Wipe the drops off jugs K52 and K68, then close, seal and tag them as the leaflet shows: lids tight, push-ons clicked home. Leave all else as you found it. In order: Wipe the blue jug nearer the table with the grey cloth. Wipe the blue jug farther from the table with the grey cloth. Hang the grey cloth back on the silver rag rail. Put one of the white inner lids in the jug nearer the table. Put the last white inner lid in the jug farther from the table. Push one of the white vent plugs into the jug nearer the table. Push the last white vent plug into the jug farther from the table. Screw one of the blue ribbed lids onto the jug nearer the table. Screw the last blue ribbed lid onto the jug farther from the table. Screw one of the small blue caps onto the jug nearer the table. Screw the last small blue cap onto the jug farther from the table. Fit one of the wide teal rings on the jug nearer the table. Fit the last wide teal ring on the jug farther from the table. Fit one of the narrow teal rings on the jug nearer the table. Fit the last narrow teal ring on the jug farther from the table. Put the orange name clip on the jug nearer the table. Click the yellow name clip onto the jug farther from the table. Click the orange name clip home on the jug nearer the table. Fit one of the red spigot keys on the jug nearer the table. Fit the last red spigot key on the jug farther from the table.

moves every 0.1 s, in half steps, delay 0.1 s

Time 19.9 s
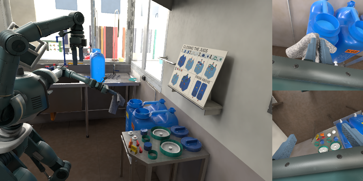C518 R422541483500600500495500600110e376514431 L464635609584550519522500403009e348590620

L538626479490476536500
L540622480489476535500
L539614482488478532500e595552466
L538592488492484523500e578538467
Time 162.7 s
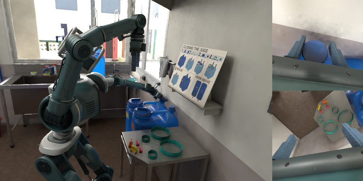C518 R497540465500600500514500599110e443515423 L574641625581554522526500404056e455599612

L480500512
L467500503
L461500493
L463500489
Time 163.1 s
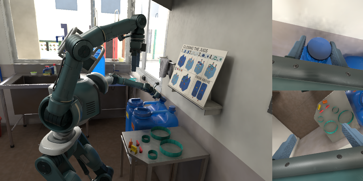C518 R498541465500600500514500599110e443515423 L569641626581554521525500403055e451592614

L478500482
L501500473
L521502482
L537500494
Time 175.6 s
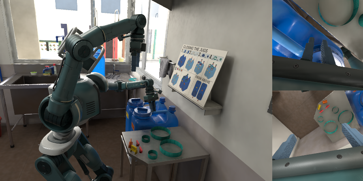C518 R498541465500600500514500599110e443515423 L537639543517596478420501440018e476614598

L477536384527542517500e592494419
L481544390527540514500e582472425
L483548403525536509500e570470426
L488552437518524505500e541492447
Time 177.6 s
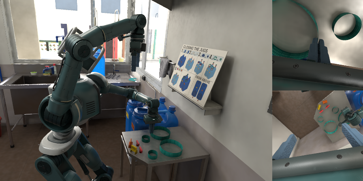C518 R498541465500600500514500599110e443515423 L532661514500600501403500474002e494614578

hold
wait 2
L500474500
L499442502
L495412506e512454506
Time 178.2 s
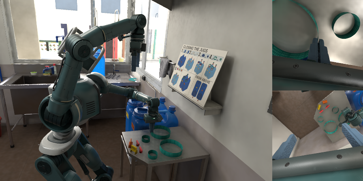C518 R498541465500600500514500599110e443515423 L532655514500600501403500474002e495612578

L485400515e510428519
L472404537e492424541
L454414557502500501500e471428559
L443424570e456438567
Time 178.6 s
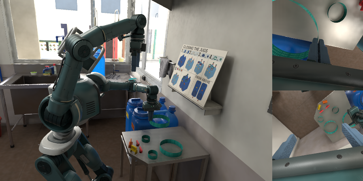C518 R498541465500600500514500599110e443514423 L526635521501600501403501474002e493597586

L439434574
L435454581
L432472586
L431494588501500503500
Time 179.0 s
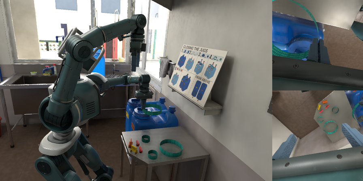C518 R498541465500600500514499599110e443515423 L512625538501600501403501474002e478591601

L433510585
L445514571
L460512551
L480506526502500501500
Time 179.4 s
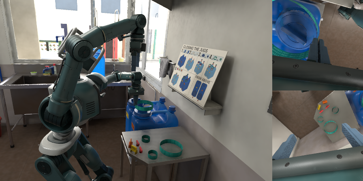C518 R497541465500600500514500599110e443515423 L501627553500600501403501474002e458589612

L494502508
hold
hold
hold
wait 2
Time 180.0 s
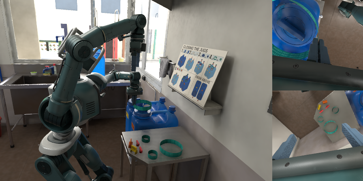C518 R498541465500600500514500599110e443515423 L500627554500600502403500474002e457588612

L502502501
hold
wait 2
L499496502
L501498503497500501500
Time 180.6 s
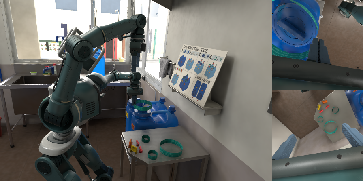C518 R498541465500600500514500599110e443515423 L500627554500600502403500474002e457588612

L501512503
L499532502
L500542500
L500542500
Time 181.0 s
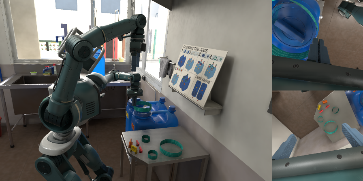C518 R498541465500600500514500599110e443515423 L500632555499600501403500474002e455589613

L500540500
L500536500
L500522500
hold
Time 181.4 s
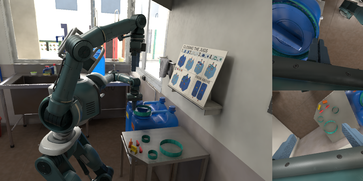C518 R498541465500600500514500599110e443515423 L500640555499600501403500474002e454590613

hold
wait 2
L498500499500500500512
hold
hold
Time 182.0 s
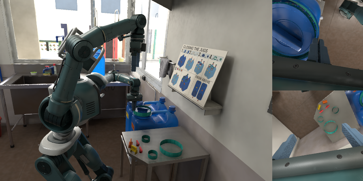C518 R498541465500600500514500599110e443515423 L500640554500600501403500474008e454590613

hold
L502496501
L502470501
L504446493500500500504
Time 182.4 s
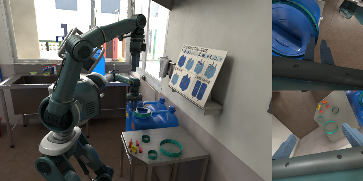C518 R498541465500600500514500599110e443515423 L500639555499600501403500474014e455589613

L519454465
L536480431e594510463
L550504404
L557520392
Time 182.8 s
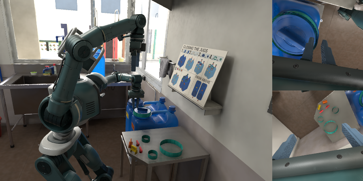C518 R498541465500600500514500599110e443515423 L505631545499600501403500474018e472591606

L557530387
L558530386
L559528387
L559528387
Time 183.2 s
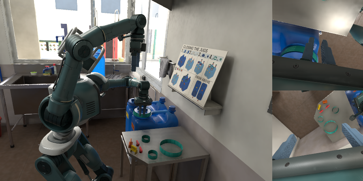C518 R498541465500600500514500599110e443515423 L518637521499600501403499474018e494597586

L559530387
L559530387
L559530387
L558528388
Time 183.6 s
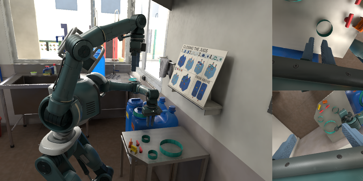C518 R498541465500600500514500599110e443515423 L530643497499600501403499474018e506600562

L558530393
L553534403499500497500
L532542438
L516546474
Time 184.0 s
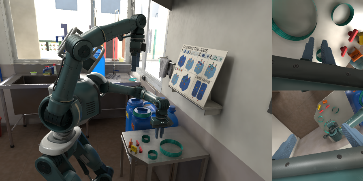C518 R498541465500600500514500599110e443515423 L541649475499600502403499474018e509601540

L506534497
hold
hold
hold
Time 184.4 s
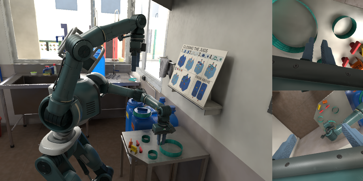C518 R498541465500600500514500599110e443515423 L542655474500600501403500474018e509603540

L502512501
L502524501
L502528501
L503524499
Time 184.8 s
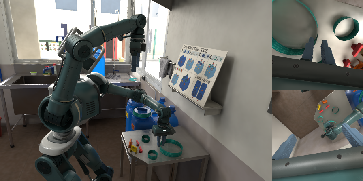C518 R498541465500600500514500599110e443515423 L543659474499600501403500474018e509605540

L503518499
L500510500500500500482
L500506500
hold
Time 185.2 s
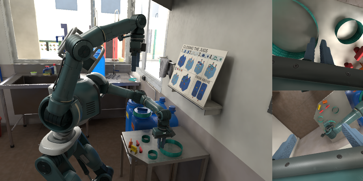C518 R498541465500600500514500599110e443515423 L543661474500600501403500474004e508606539

hold
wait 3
L498502499
hold
hold
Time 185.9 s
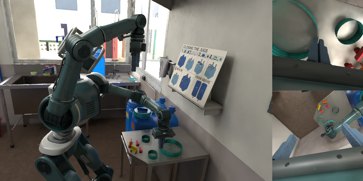C518 R498541465500600500514500599110e443515423 L543661474500600501403500474002e508606539

hold
L500472500
L499442502
L496414512500496500500
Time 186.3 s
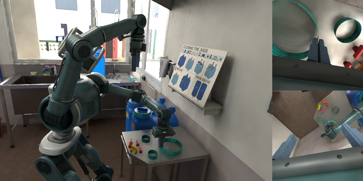C518 R498541465500600500514500599110e443515423 L543656474500600501403500474002e509603540

L489406526500492500500
L480420555500486500500
L470440584502478501500
L463454605502474501500e483472602
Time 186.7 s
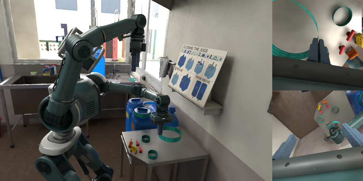C518 R498541465500600500514499599110e443515423 L539639485500600501407501464002e509597552

L460458610500472500500e472462614
L458462611499472502500
L457466613501470503500e453472606
L459470614501470503500e443470604
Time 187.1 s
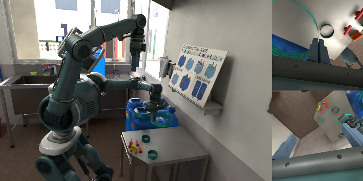C518 R498541465500600500514499599110e443515423 L530630508500600501416501446002e501590575

L457474613501470503500e433480598
L456480615502470501500e426492594
L457486617502470501500e415496589
L457492617501470503500e406498584
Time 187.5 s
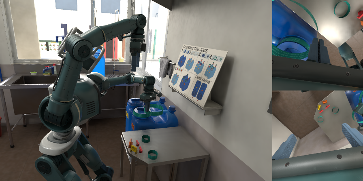C518 R498541465500600501514499599110e443515423 L520626532500600501430501429002e485587596

L457496617499470502500e398500575
L457500617500470500500e391498567
L457500617502470501500
L455500616502470501500
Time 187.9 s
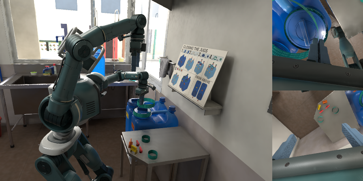C518 R498540465500600500514499599110e443515423 L511625557500600501447500415002e462587610

L455502616502470501500
L456504615502470501500
L460508607500472500500
L469510585500478500500
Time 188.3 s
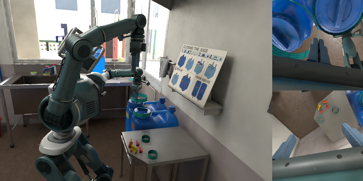C518 R498541465500600500514499599110e443515423 L502626581499600500467500406002e438586616

L477510560502484501500
L488508532502492501500
hold
hold
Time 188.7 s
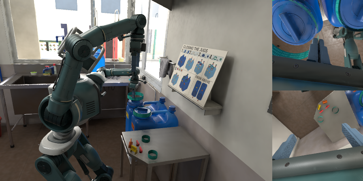C518 R498541465500600500514500599110e443515423 L499628589499600501474500403002e431585616

hold
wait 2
L503498499
hold
hold
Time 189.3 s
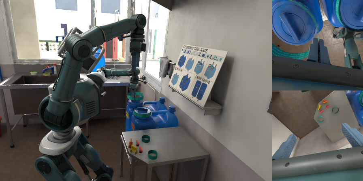C518 R498541465500600500514500599110e443515423 L499627589499600501474501403002e431585616

hold
L502500505
L504502509498500499500
L503518506
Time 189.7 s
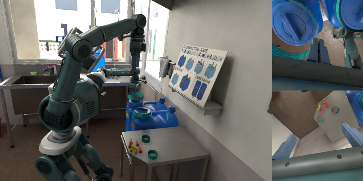C518 R498541465500600500514500599110e443515423 L500628590499600500474500403002e431585616

L501534503
L500540500
L500540500
L500540500e497506501
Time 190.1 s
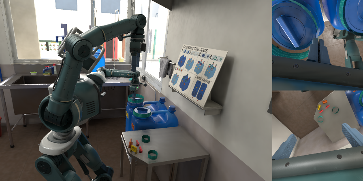C518 R498541465500600500514500599110e443515423 L500635591499600500474500403002e430584616

L500538500
L500522500
L498508499
hold
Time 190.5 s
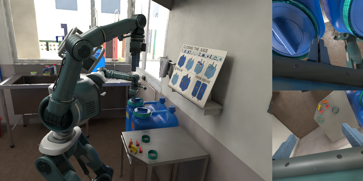C518 R498541465500600500514500599110e443515423 L500641590499600500474500403002e430585616

hold
L502500501500500500512
hold
hold
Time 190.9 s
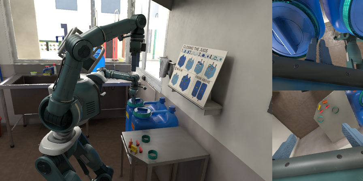C518 R498541465500600500514500599110e443515423 L500641591499600500474500403014e430585616

hold
L500494500
L499468497
L503442490499502497540
L512442456498512490540
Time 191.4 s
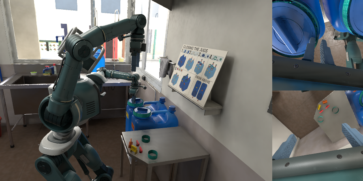C518 R498541465500600500514500599110e443515423 L500636590500600500474500403014e430585616

L521456416494522481540
L531474385490530477540
L534484371487534473537
L533488364485536472500
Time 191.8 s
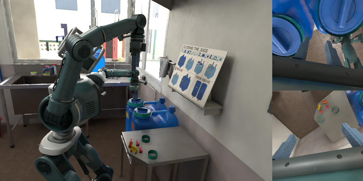C518 R498541465500600500514500599110e443515423 L505628571513599494458500409047e438586616

L532488361483536473500
L532490361481536476500
L531496363481534476500
L528510368480532478500
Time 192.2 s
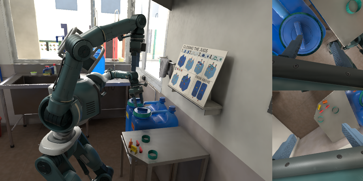C518 R498541465500600500514500599110e443515423 L512625542528593477436500423070e454587613

L526528376479532480500e570512478
L523554388479530484500e563518474
L520574397481526485500e557530473
L519588408481524488500e555538468
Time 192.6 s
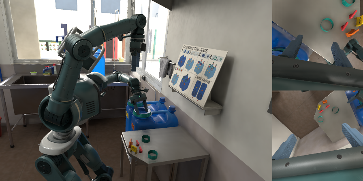C518 R498541465500600500514500599110e443515423 L517633517532585458420500440070e469592607

L516592418483520489500
L513582441489514492500
L510564467
L506538488
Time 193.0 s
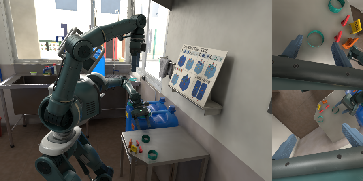C518 R498541465500600500514500599110e443515423 L520650502531578446413500450070e477600601

hold
hold
hold
hold
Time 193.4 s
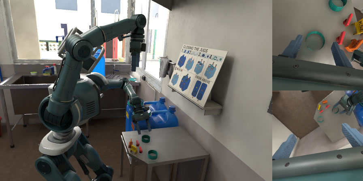C518 R498541465500600500514500599110e443515423 L520654501532578446413500450070e478601600

L505522494
L511544488
L510552485
L508544489
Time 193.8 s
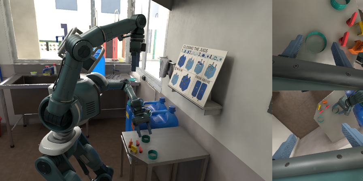C518 R498541465500600500514500599110e443515423 L522661499532578446413500450070e480605598

L505528494
L504514497498500499476
L501506498
L501504498500500500500
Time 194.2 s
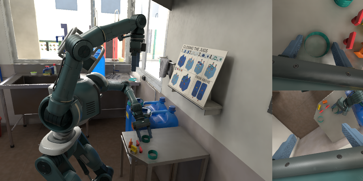C518 R498541465500600500514500599110e443515423 L523665498532577445413500450061e480607597

hold
hold
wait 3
L500468500
L502436505500498500500
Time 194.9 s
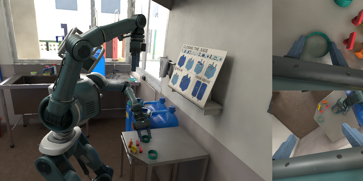C518 R498541465500600500514500599110e443515423 L523665498532577445413500450057e481606597

L507414526500488500500e486456522
L511410553500474500500e468448535
L515420587500458500500
L520432612500446500500
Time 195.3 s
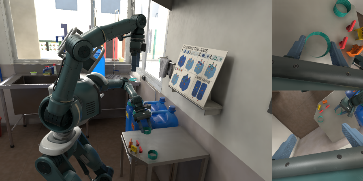C518 R498541465500600500514500599110e443515423 L525646505539577450421500439057e474596604

L525440624500440500500
L527442625500440500500
L534448621500442500500
L542456614500446500500
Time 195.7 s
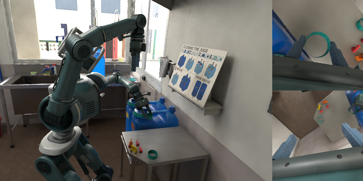C518 R498541465500600500514500599110e443515423 L530634531556577470453500411057e458590612

L556468608502452501500
L569478601502458501500
L582490593500464500500
L595498586501470498500
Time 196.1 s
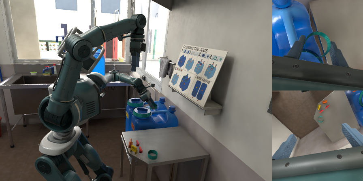C518 R498541465500600500514500599110e443515423 L542627554562578491485500401057e457589612

L603506579503474499500
L602510572500476500500e554508479
L583510557501482498500e547502479
L559506542501488498500
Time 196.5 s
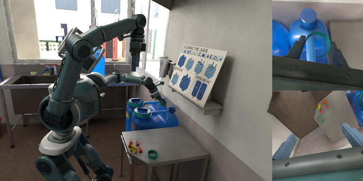C518 R498541465500600500514500599110e443515423 L563629570562578502505499400057e467591608

L531502523501494498500
L512500506
hold
hold
